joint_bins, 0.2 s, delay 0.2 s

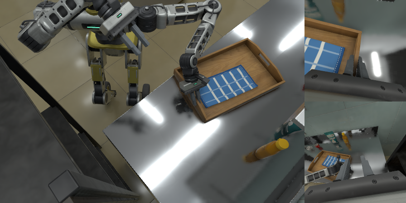R joints 117 -13 -53 76 -107 82 40, 357 232 435, 47 68 -56, 82 -57 0, 32. L joints 95 109 -101 133 -128 66 62, 350 474 49, 52 30 -80, 50 -86 0, 11. Torso joints 333. Camera 778 296 962, -41 -3 -91, -7 100 0

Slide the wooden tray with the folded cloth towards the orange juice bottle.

128 128 128 128 128 128 128 73 130 135 128 114 134 123 116 0 128
